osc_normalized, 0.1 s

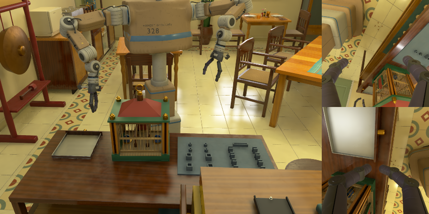R 358 -479 145, 29 -11 -95, -89 32 -31, 13, tips 0 -15 144, 0 14 144. L 391 195 276, 6 -29 -95, 98 18 0, 104, tips 0 61 146, 0 -60 147. Base. Camera 1728 -498 854, -85 25 -47, 29 96 -1

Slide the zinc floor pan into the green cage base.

[0.000, -0.097, -0.102, -0.007, -0.014, -0.001, 0.87, 0.000, -0.009, 0.004, 0.000, 0.000, 0.000, -0.011, 0.002, -0.052, -0.028, -0.004, 0.028, -0.66, 0.000, 0.000, 0.000, 0.000, 0.000, 0.000, 0.000, 0.000, 0.000]
